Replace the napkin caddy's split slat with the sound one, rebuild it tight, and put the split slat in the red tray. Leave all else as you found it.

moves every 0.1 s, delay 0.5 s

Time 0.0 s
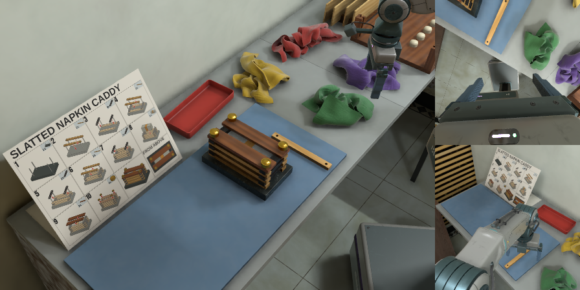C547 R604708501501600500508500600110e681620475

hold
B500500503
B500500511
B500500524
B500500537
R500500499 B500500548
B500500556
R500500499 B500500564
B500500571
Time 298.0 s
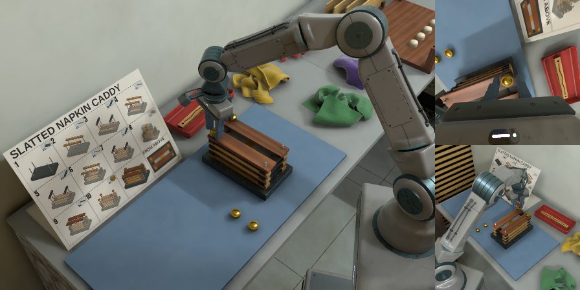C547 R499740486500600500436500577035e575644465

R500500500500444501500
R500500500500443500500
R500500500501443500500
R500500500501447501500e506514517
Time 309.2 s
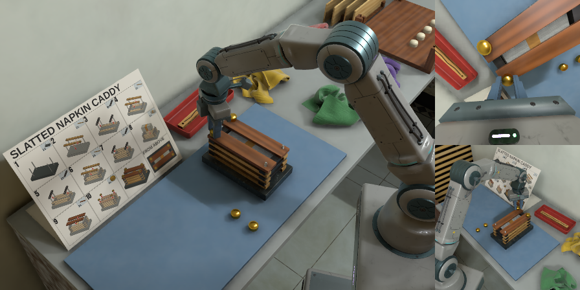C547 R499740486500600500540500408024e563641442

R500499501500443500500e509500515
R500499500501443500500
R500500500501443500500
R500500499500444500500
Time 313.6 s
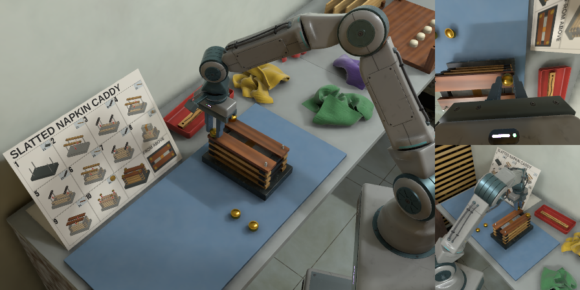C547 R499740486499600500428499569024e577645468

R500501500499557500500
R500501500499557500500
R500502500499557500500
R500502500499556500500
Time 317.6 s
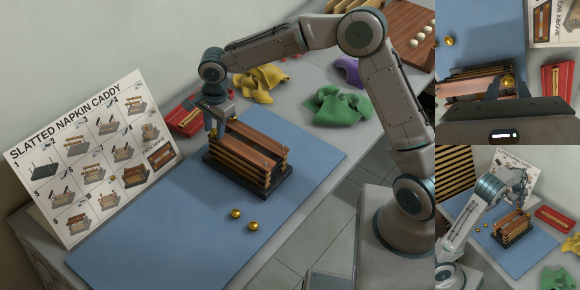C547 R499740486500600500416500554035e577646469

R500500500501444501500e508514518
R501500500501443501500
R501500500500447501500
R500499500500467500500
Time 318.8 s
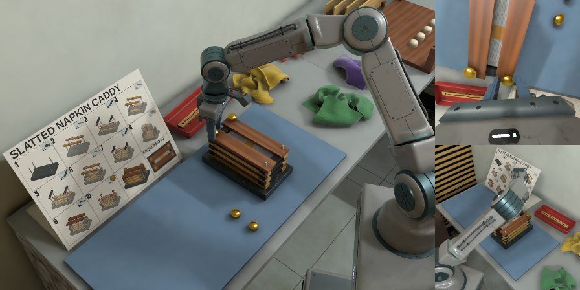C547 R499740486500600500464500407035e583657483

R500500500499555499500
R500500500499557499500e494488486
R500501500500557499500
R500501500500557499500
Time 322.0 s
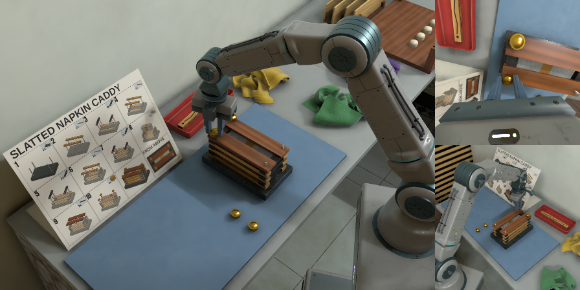C547 R499740486500600500591500458024e565641446

hold
hold
hold
R500492499
R499479500
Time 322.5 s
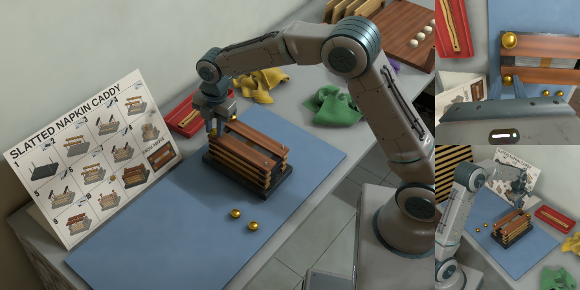C547 R499740486501600501585500447024e565641446

R504472491500491501500
R511475474500475500500
R518484459500463500500
R521493451500458500500
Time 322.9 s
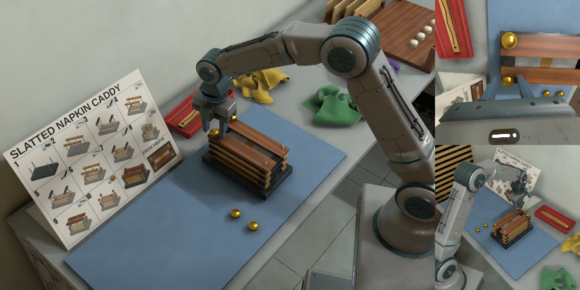C547 R499740486501600500584500446042e565640446

R523501448500456500500
R523505447500456500500
R523508448500456499500
R523512449500456499500
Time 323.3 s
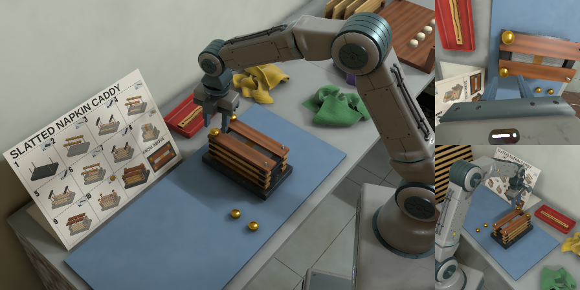C547 R501731481500600500592500461042e570636443

R522518450500456500500
R521523452500457500500
R518531458500457500500
R515539466500457500500
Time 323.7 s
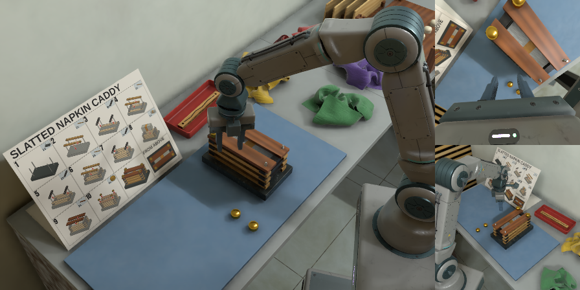C547 R510731460499600500597500523042e582628435

R511543476500460500500
R506540486499466500500
R502531494499477500500
R501519498500489500500
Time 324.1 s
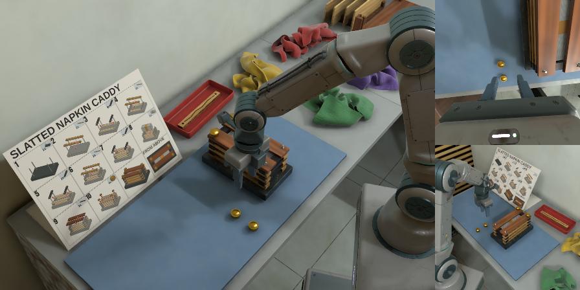C547 R520740436500600501557500582042e587625428

R501509499
R500503500
R500501501
hold
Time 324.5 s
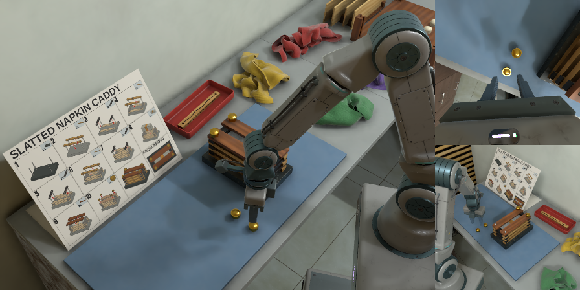C547 R524755428500600500511500599042e579628431

R500500500
hold
hold
R500509500e493505505
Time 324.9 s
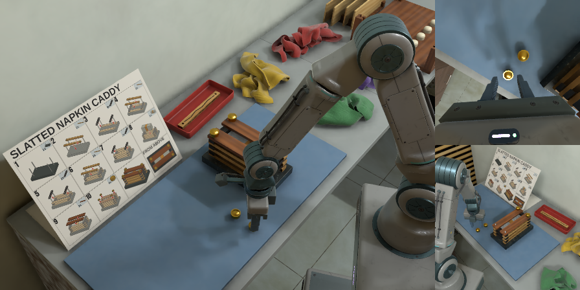C547 R524760427500600500501500600042e575631433

R500518500
R500520500
R500515500
R501508500
hold
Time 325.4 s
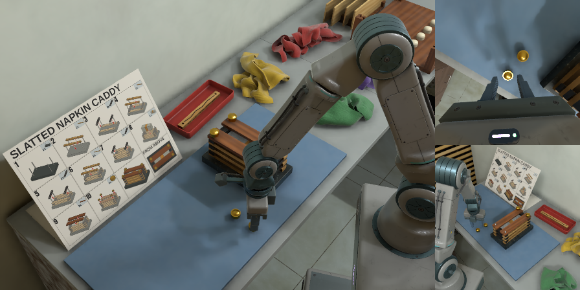C547 R524760427500600500501500600042e575631433

hold
hold
R500500500500500500460
R500500500500500500460
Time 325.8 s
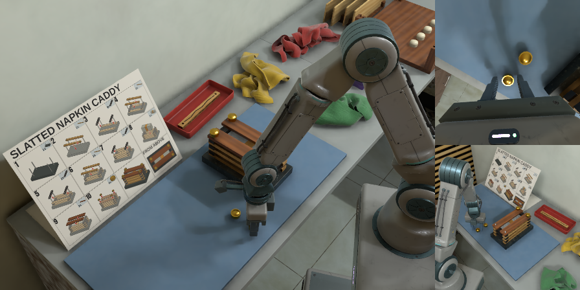C547 R524768427500600500501500600042e569634435

R500500500500500500473
hold
R500493500500495500500
R500481500500486500500
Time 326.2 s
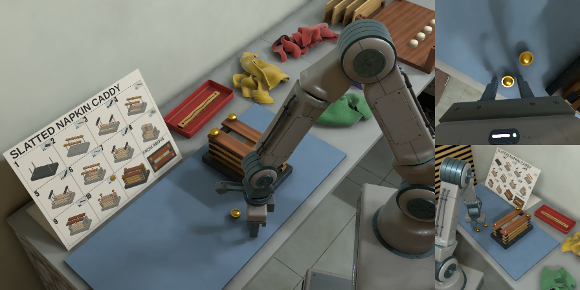C547 R524768427500600500501500600041e569635434

R500470502500473500500
R501464503500457500500
R502461506500447500500
R504461509500444501500
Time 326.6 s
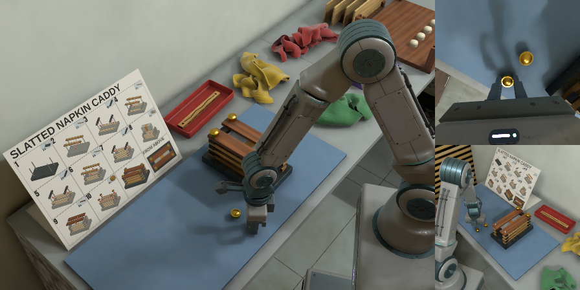C547 R524767427500600500498500600024e569634435

R505463514501444501500
R506466518501443500500
R508470523501443500500
R510475528500443500500
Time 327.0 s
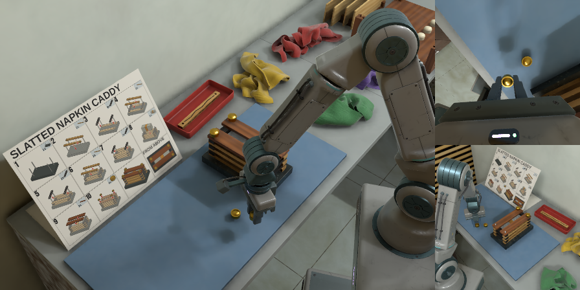C547 R524753428500600500445500583024e582629438

R512481533500443501500
R513487535501443501500
R514494535501445500500e518501517
R513499534501448500500e515505525
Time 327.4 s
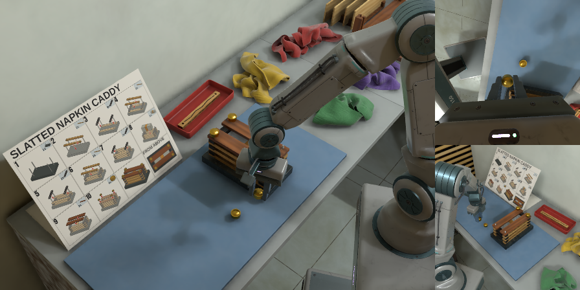C547 R527739436500600500401500516024e595625438

R510503527501459500500e512506524
R505506513501477501500e505505516
R501506503500491500500e500503508
R500504500500497500500e498501503
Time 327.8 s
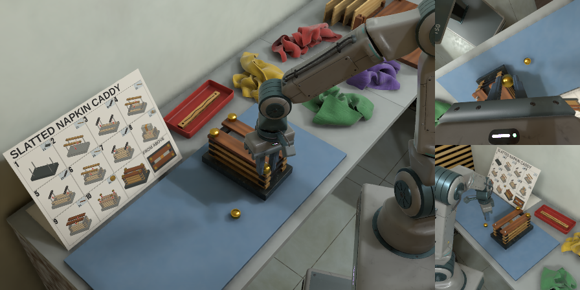C547 R532733448500600500415500447024e602624439

hold
hold
R500500500
hold
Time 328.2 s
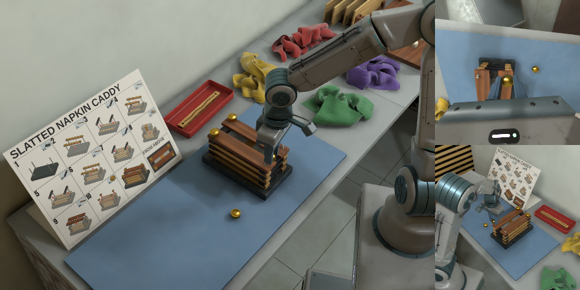C547 R535734457500600500451500413024e607626448

hold
hold
R495502502
R491504504
R492505503
